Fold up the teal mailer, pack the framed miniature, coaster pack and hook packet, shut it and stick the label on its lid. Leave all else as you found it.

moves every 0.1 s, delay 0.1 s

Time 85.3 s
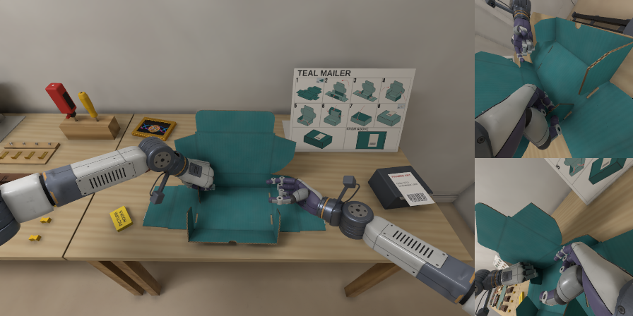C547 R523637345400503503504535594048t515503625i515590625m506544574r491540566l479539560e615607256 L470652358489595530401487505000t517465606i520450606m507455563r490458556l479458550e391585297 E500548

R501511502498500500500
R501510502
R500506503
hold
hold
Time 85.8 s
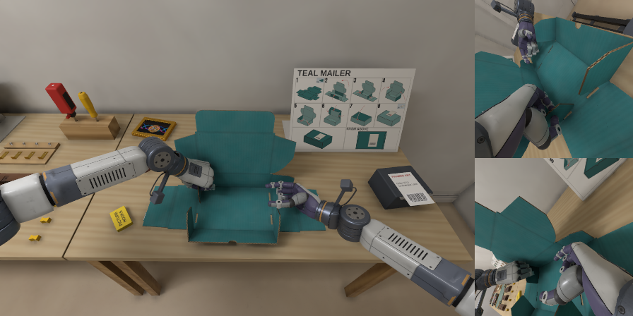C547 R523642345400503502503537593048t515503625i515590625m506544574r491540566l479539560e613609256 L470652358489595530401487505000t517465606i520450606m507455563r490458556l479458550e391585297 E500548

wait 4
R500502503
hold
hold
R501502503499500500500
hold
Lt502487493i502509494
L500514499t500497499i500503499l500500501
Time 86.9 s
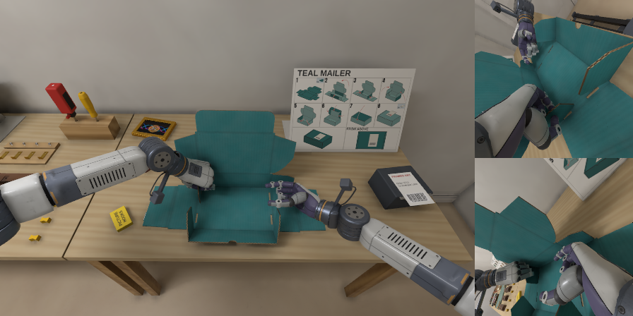C547 R523641345400503502503537593048t515503625i515590625m506544574r491540566l479539560e613608256 L470652358489595530401487505000t517465606i520450606m507455563r490458556l479458550e391585297 E500548

L500513500497500501500t500502500i500499500l500500501
R500501502 L499509501498500501500t500504500i499496500l500499500
L499506502499500501500t500506501i498490501m500500502r500500501l500500501
L499501502500500500500t499514500i497481501m500502506r500500503l500501503
L500497501t499515499i498484501m500502508r500501504l500501504
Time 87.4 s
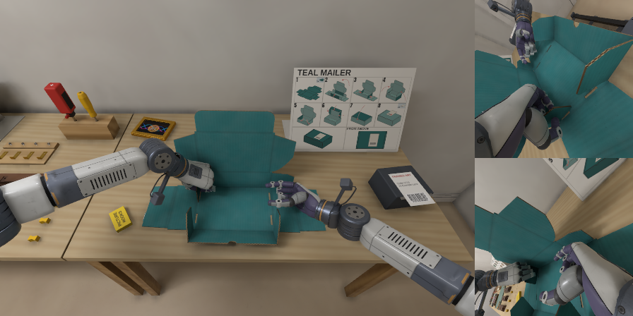C547 R523642345400503502503538593048t515503625i515590625m506544574r491540566l479539560e614608255 L470653357489595529401487505008t517472607i519443606m506454563r490457556l478458551e391585296 E500548

L500495500501500499500t500508499m500500506r500502507l501502506
L500490501t500498500m500500505r500501504l500501503
L500476501t500495500m500501504r499499503l500500503
L500464499r500500502l500500502
L500460494499499500500t500498500r500501503
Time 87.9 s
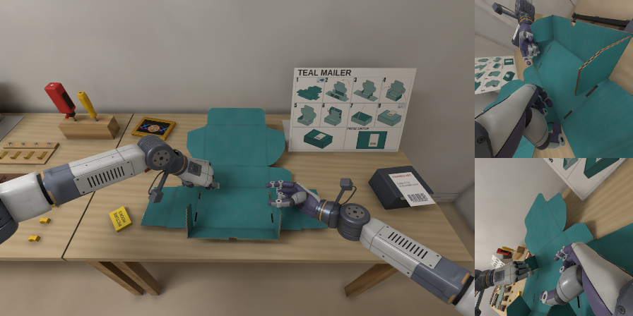C547 R523642345400503502503538593048t515503625i515590625m506544574r491540566l479539560e614608255 L469649357490595530401487505021t516479607i517430607m506456573r490459563l478460557e390583296 E500548

L499467486497499500500
L498477475493499501500l500501501
L497487464490498501500
L496497455487498501500e487493490
L496501450486497501500
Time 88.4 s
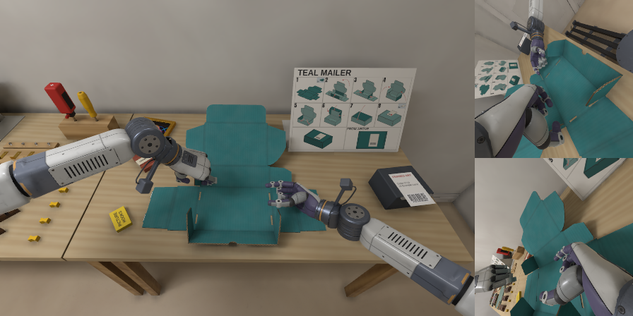C547 R523642345400503502503538593048t515503625i515590625m506544574r491540566l479539560e613608255 L469634347488597522401487504018t516477607i517430607m506457574r490460566l478461559e385577294 E500548

L496503448486497501500l501500500
L497503453487498501500
L498503472492499501500
hold
L500501500
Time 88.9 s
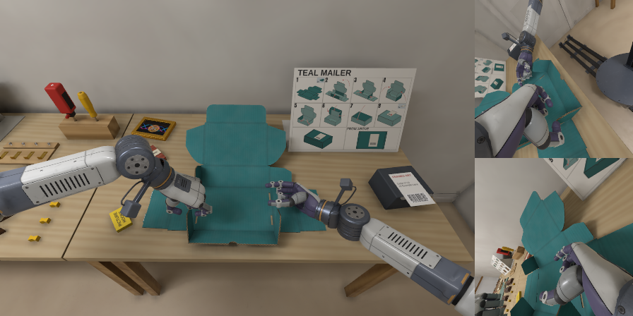C547 R523642345400503502503538593048t515503625i515590625m506544574r491540566l479539560e614608255 L467635324486599501401486503018t516477607i517430607m506457574r490460566l479461559e379576288 E500548

hold
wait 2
L500500500
L500499499
L500499498
L500499499
